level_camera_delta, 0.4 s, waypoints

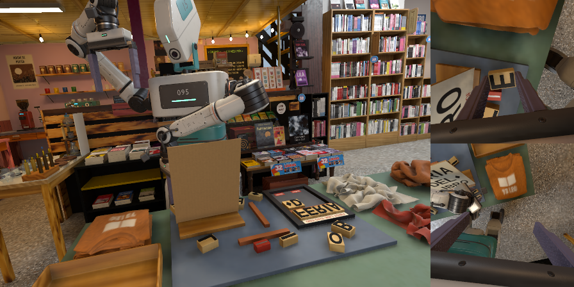R -316 -60 754, 0 100 0, -98 0 19, 128. L -168 365 738, 0 100 0, -51 0 86, 50. Base. Camera 423, -2 20 98, 100 8 0

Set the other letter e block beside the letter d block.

R500500501 L563452510505455498495 B500500500
